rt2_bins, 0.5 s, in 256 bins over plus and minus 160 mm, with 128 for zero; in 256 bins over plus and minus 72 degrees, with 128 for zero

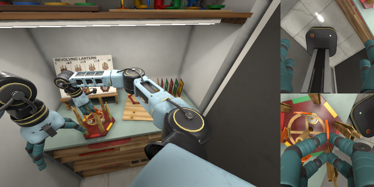R 545 -268 1000, -15 -11 -98, -86 50 7, 0, tips 19 -6 130, 19 6 131, -19 5 130, -19 -4 130. L 404 -80 1114, 0 0 -100, 0 -100 0, 112, tips 19 66 131, 19 -66 131, -19 -66 131, -19 66 131. Base. Head -60 39. Camera 98 -76 1456, 39 -67 -63, -86 -50 0

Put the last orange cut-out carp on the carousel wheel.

0 133 136 114 128 128 124 255 127 128 128 128 127 127 128 128 128 128 128 128 128 128 128 128 128 128 0 128 128 128 128 128 128 128 128 128 128 128 128 128 128 128 128 128
